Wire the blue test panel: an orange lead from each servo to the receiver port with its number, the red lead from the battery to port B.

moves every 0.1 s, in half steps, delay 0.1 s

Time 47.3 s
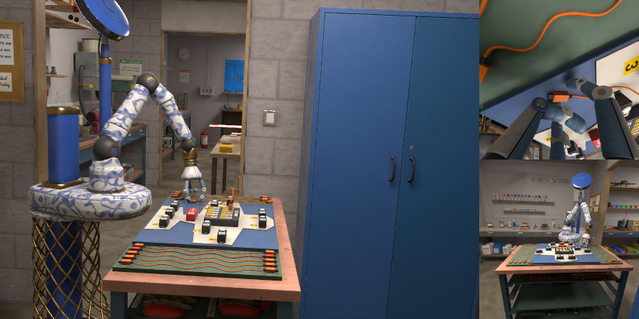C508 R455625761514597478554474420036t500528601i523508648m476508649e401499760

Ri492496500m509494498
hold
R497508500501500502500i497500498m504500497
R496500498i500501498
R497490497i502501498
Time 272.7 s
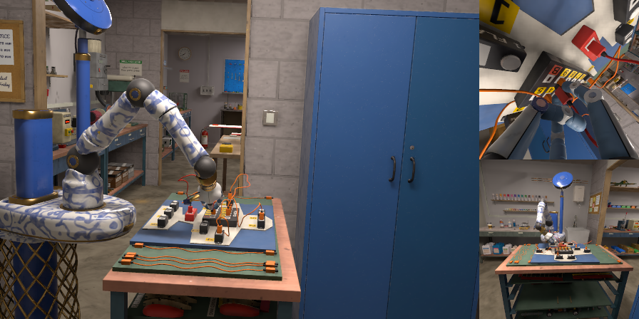C508 R480611674509573568492432573022t500528602i515505649m487503648e419507639

hold
Ri486496494m514496493
Ri486495493m515496492
hold
Rm513499494
Ri485497494m513501495
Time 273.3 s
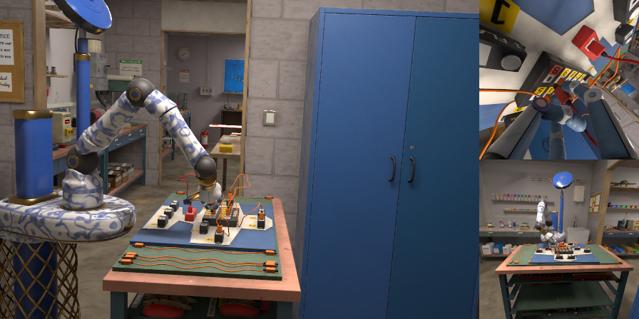C508 R480611674509573568492432573021t500528602i515504649m488500646e419507639

hold
Rt500500498
hold
hold
R503506500501494504500
R507512502502488509500
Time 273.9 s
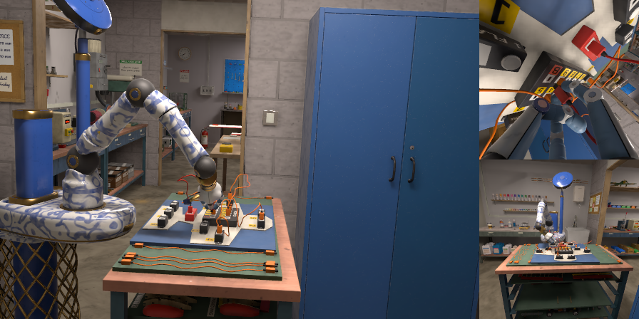C508 R480611674509573568492432573021t500528601i516504649m488500646e419507639

R508514501503486510500
R507512499503490507500
R503508500
hold
hold
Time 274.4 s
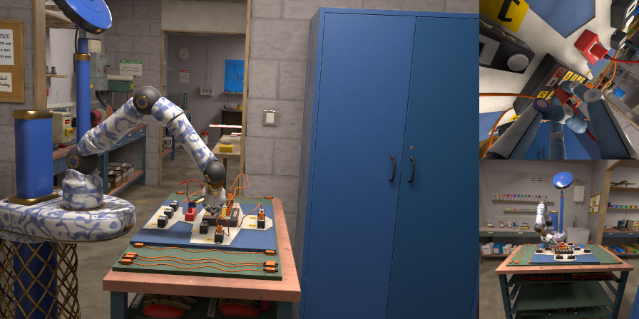C508 R481614674498571570491430571021t500528601i516504649m488500646e424513638

hold
R502502499498500501500
R502506499
R500508500498500501500
R500508500
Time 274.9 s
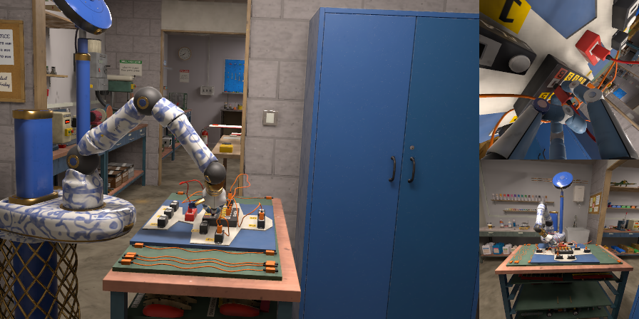C508 R481615674497572570491430571021t500528600i516504649m488500646e425513639

R500510500
R500514500
R500516500
R499518498
R499520498
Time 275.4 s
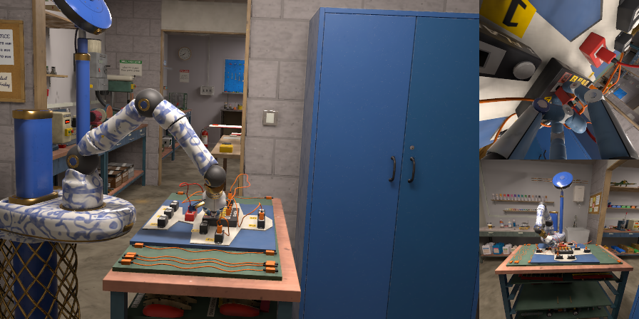C508 R481617674497572570491430571022t500528601i515506649m488502647e426515638

R500522500
Rt500499498
Rt500499499
R500508503
R500504503t500500501
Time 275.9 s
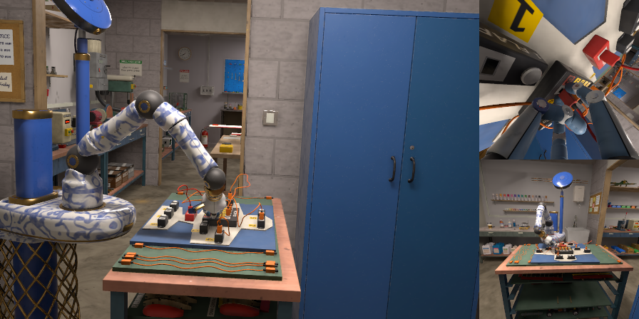C508 R481619673497571570491430571023t500527599i515510650m489506647e427516637

R500502503
Rt500501502
Rt500501502i485493493m513497494
hold
hold
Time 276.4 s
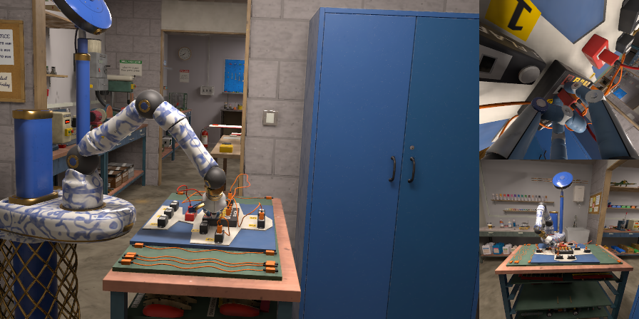C508 R481618673497572570491430571023t500528602i516509650m489504647e427516637

hold
Rt500500501i502501500m495503500
Ri504502500m494504499
Ri505503500m494504499
Rm494504499
Ri504499501m495503501
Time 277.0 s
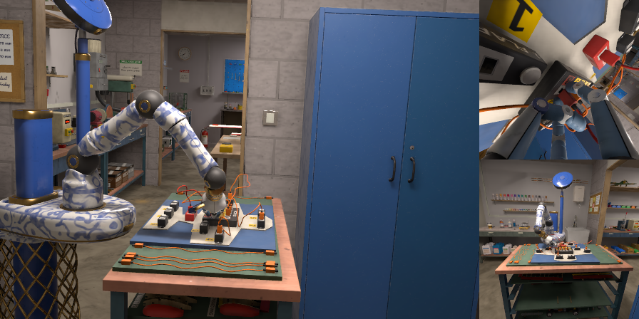C508 R481619673497572570491431571029t500529603i518511650m484507646e427516637

Ri501497501m497501501
Ri498494501m499500501
Ri496492501
Ri495492500
Ri494490498
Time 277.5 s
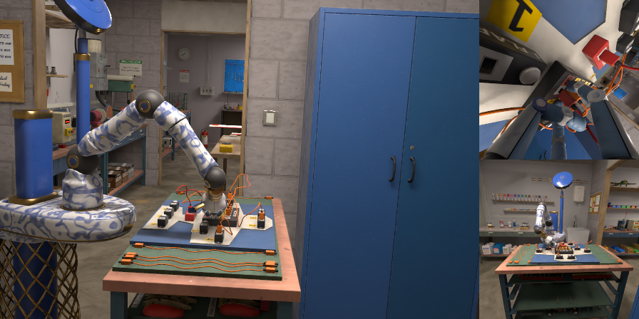C508 R481618673497572570491430571032t500529603i518511652m480509647e427516637

Ri493490496
Ri498492497
R501502502i502493498
R503494500i506495498
R500482500i507496499
R498472501i506499499
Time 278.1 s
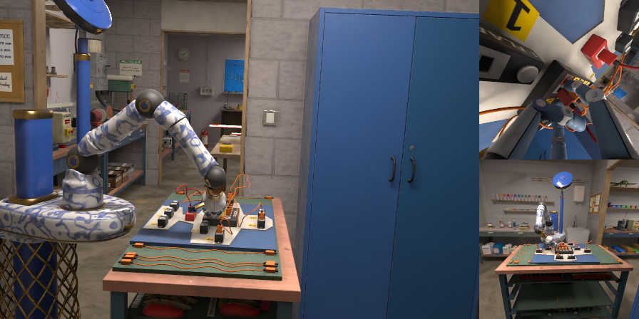C508 R481618673497572570491431571031t500529603i520506650m480509646e426515638

R498468504i500504498m500501500
R498472507i497505498m500502500e489484514
R497478505i497505498
R498488504500498500500
hold
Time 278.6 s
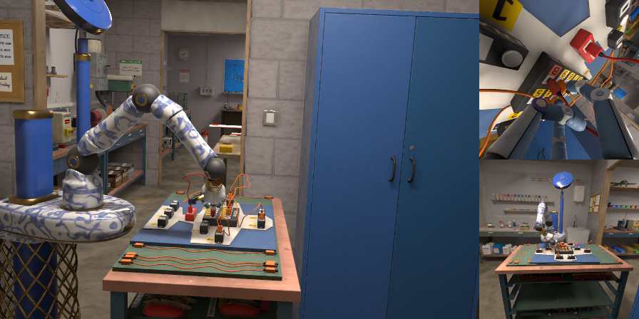C508 R480611675497572569491431572033t500529603i520510648m480511647e423511640

Ri500501499
hold
hold
hold
Ri494496501m507497501
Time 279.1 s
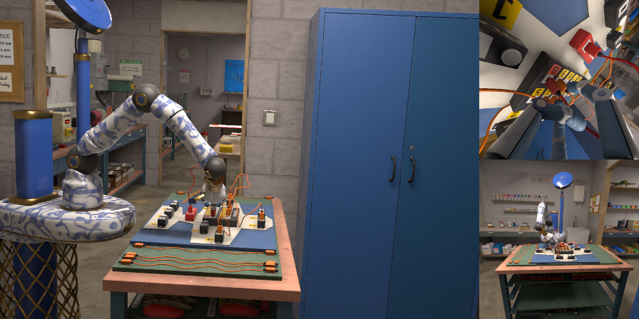C508 R480611675497572569491431572033t500529603i520511647m480511647e423511640

Ri486492493m514492493
Ri486492493m514492493
Ri486492492m514492492
Ri487493491m513493491
Ri487494491m513494491
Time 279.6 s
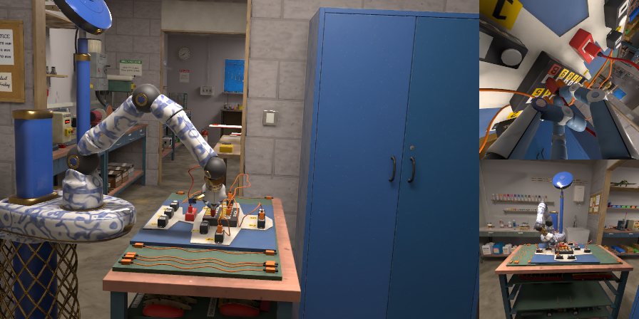C508 R480611675497572569491431571015t500528603i508503642m492503642e423511640

Rm513496491
Rm513497492
Ri488497493
Rt500499497m513498493
hold
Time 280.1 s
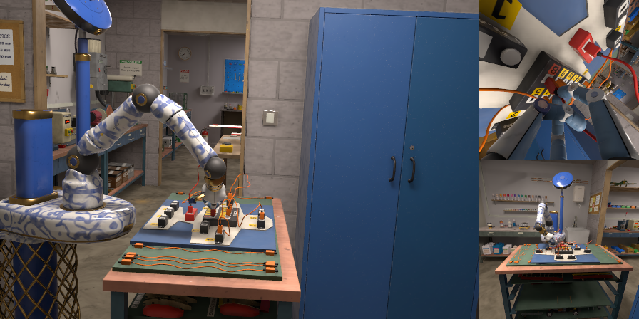C508 R480610675497572569491431571014t500529603i508501640m492501640e423511640

hold
hold
hold
hold
hold
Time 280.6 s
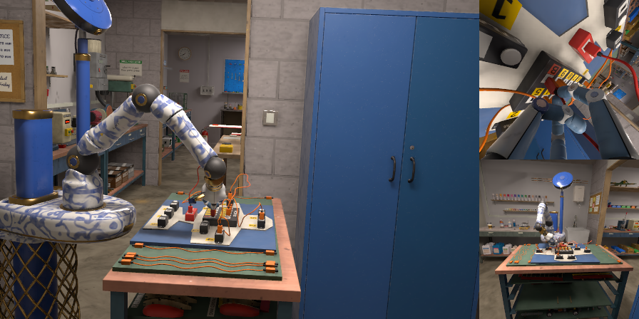C508 R480610675497572569491431571013t500528600i508501640m492501640e423511640

R501502502
R501506504
R500510503
R500514500t500500499
R502514499
Ri488495493m512496493
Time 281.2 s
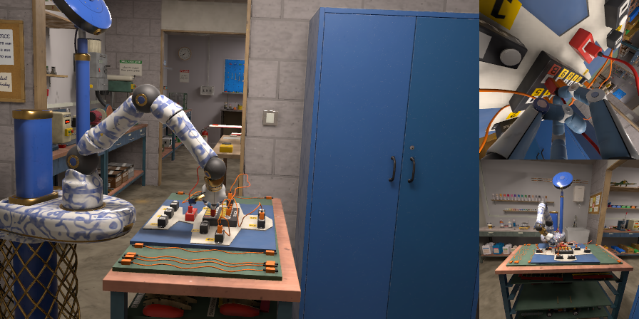C508 R480611675497572569490431571013t500527600i508503641m493503641e423511640

Rm512495493
hold
Rt500500501
R500512503
R501512504
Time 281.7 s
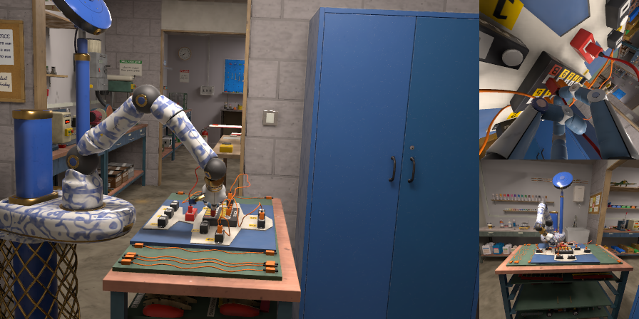C508 R481611675497572570490431571014t500528600i508504641m493504641e424512640

R501514507
R501518504
R500518500
hold
hold
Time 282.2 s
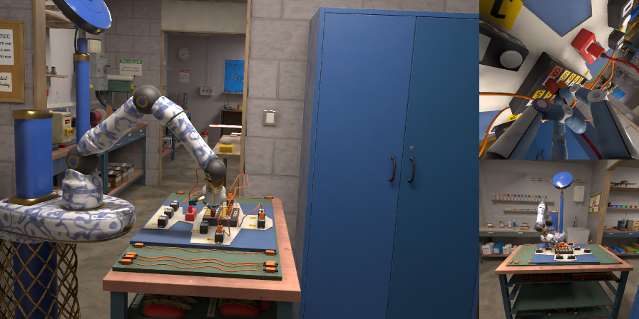C508 R481612675497572570490430571015t500528600i508505641m492505641e424512640

hold
hold
hold
hold
hold
R500506500
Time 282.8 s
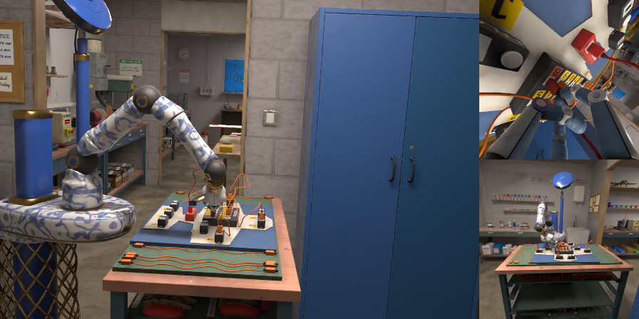C508 R481612675497572570490430571015t500527600i508506641m492505641e424512640

R500502500
R500502500
Rt500500499
hold
hold
